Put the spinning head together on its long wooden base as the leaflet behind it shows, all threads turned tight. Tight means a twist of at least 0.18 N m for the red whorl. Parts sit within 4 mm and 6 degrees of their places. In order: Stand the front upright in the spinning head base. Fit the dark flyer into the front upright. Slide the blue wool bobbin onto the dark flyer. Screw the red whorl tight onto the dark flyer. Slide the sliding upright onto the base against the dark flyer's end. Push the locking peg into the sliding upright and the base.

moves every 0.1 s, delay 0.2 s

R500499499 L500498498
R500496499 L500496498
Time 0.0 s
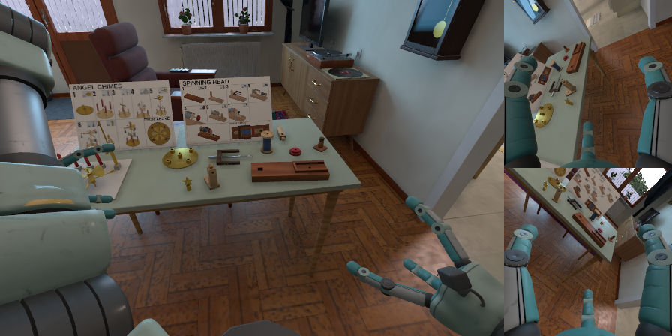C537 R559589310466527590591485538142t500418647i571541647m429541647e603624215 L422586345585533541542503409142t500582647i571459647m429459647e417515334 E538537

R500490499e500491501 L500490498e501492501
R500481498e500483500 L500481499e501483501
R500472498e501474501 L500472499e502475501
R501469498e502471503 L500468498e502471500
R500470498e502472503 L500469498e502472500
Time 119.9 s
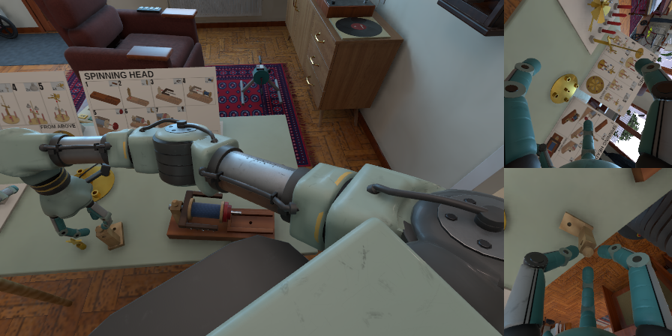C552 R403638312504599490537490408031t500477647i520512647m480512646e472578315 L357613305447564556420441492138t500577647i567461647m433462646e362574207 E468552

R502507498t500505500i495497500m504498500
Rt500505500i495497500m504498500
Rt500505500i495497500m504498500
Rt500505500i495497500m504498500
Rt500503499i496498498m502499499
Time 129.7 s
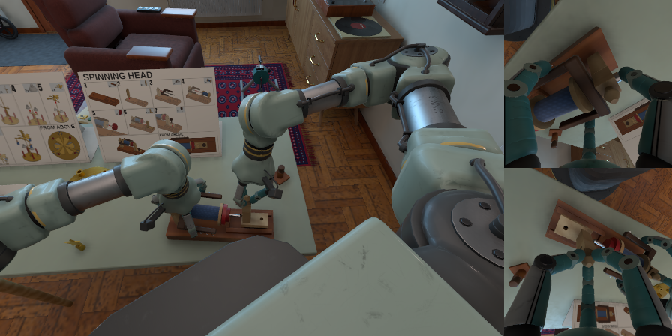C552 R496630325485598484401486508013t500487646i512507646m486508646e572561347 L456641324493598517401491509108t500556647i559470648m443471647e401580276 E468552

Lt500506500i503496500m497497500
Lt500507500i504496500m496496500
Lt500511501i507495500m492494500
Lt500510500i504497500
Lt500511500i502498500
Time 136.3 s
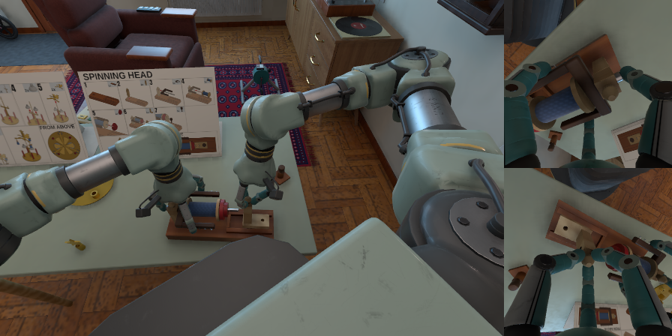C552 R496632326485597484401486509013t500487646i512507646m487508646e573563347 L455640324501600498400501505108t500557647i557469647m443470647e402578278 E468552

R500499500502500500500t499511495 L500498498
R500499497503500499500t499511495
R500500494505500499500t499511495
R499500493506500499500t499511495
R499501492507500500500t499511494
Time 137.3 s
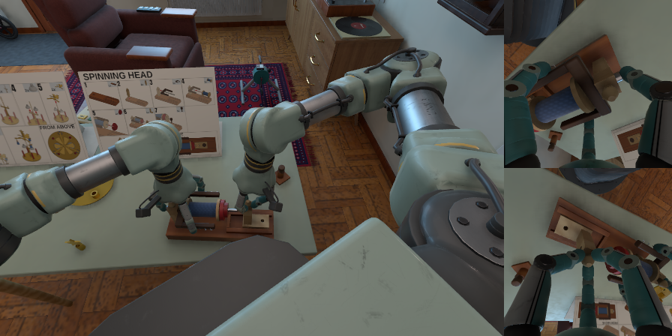C552 R496634323486599495401486507013t500487646i512507646m487508646e570564348 L455640324501600498400501505108t500557647i557469647m443469647e402578278 E468552

Rt499511495
Rt499511495
Rt499511494
Rt499511494
Rt499511494
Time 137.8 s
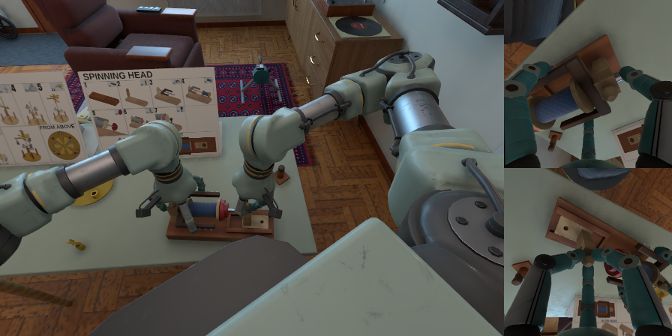C552 R496635322486599498401486507013t500487646i512507646m487508646e569565348 L455640324501600498400501505108t500557647i557469647m443469647e402578278 E468552

Rt499511494
Rt499511495
Rt499511495
R499498499t499511495 L500498499500499500500
R497499499t499511494 L500498499501499501500
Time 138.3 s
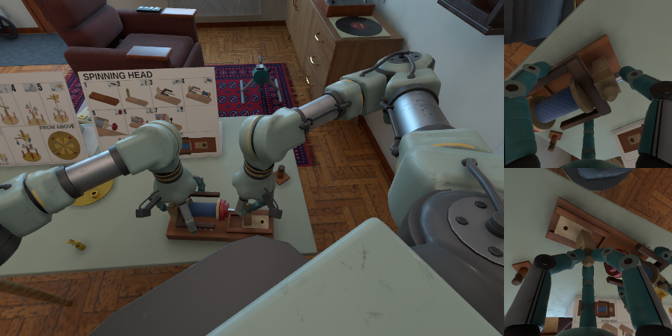C552 R496635322486599498401486507013t500487646i512507646m487508646e569565348 L455640324501600498400501505108t500557647i557469647m443469647e402578278 E468552

R494499499t499511494
R493499498t499511494 Lm521506500
R493498498t499511494
R494498499t499511494
R494498499t499511494
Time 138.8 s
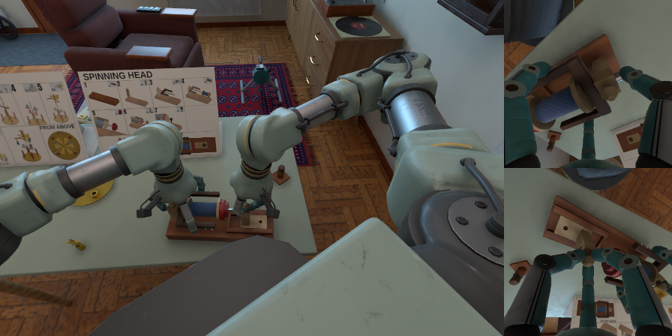C552 R494635323486599498401486507013t500487646i512507646m487508646e566565349 L455640324500600499400500504108t500557647i557469647m443469647e403578278 E468552

R494498499t499511494
R493498499t499511494
R493498499t499511495 Li478506500
R493499498t499511495
R494499498t499511495
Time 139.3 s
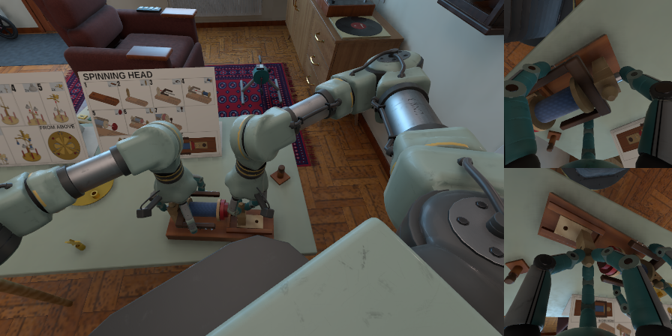C552 R491635323486599498401486507013t500487646i512507646m487508646e563565349 L455640324500600499400500504108t500556647i558469647m443469647e403578278 E468552

R494499499t499511494 Li478506501
R494498499t499511494
R493498499t499511494
R493498498t499511494
R495498498t499511494
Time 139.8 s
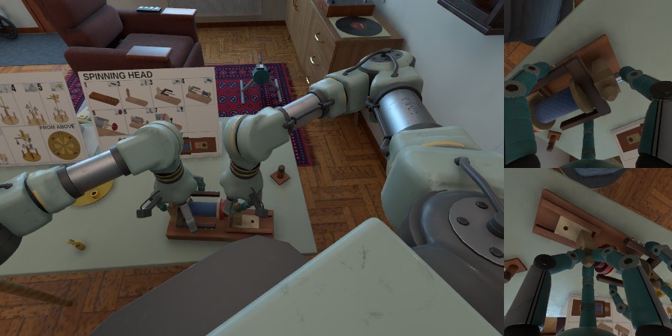C552 R489635323486599498401486507013t500487646i512507646m487508646e561565350 L455640324500600499400500504108t500556647i557468647m443469647e403578278 E468552

Rt499511494 Lm522506500
R499498499t499511494
Rt499511495
Rt499511495 Lt500494500
Rt499511495
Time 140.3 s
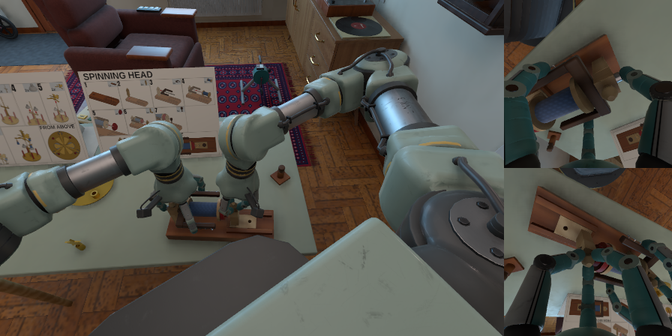C552 R487635323486599498401486507013t500487646i512507646m487508646e559565350 L455640324500600499400500504108t500556647i557468647m443468647e403578278 E468552

Rt499511494
Rt499507497i490496495m510495495 Lt500496500i487504501m513504501
Rt500501499i498499499m502499499 Lt500499500i498501500m502501500
Rt500499500i501501500m499501500 Lt500501500i501499500m499499500
Rt500497500i502501500m498501500 Lt500503500i502499500m498499500
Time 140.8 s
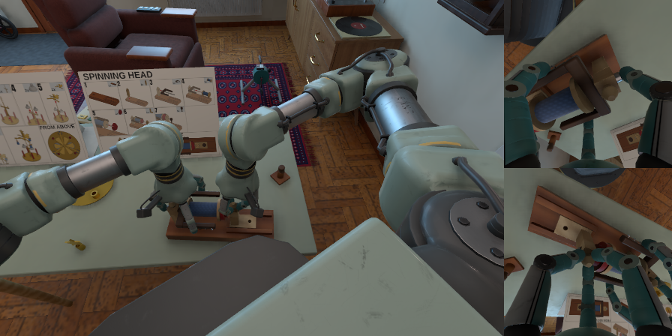C552 R487635323486599498401486507013t500487646i512507646m486508646e559565350 L455640324500600499400500504109t500556647i558468647m443468647e403578278 E468552

Rt500497500i503502500m497502500 Lt500504500i503498500m497498500
Rt500493500i506503500m495503500 Lt500510500i505497500m495496500
Lt500514500i509494500m492494500
Rt500495500m498501500 Lt500514500i505496500m495496500
Rm499500501 Li501498500
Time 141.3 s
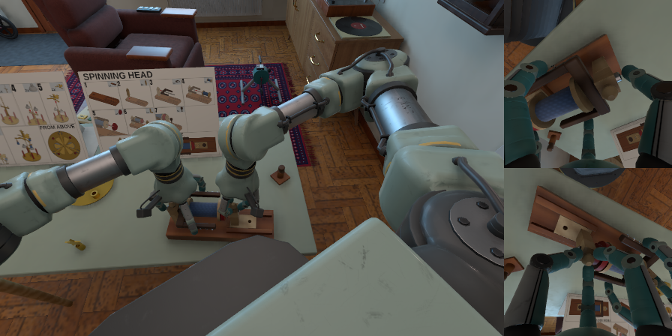C552 R487634323486599498401486507024t500480646i517510647m482511646e559565351 L455640324500600499400500504121t500564647i563466647m438465647e403578278 E468552

hold
Lt500502500
hold
hold
R500497498 L500497498
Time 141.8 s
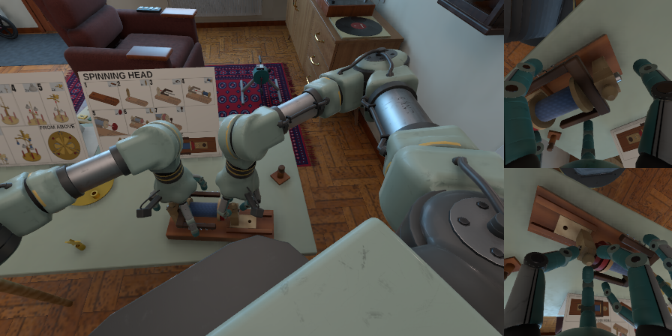C552 R487634323486599498401486507030t500477646i520511647m480511647e559565350 L455640324500600499400500504136t500576647i565463647m434462647e403578278 E468552

R500494498 L500494498
R500489499 L500487499
R501482500 L499480499
R503474505500502499500 L497472499502500501500
R509471513500503499500t500496500i504502500m496502500 L491468498505501502500t500493500i495503500m506503500e489482498
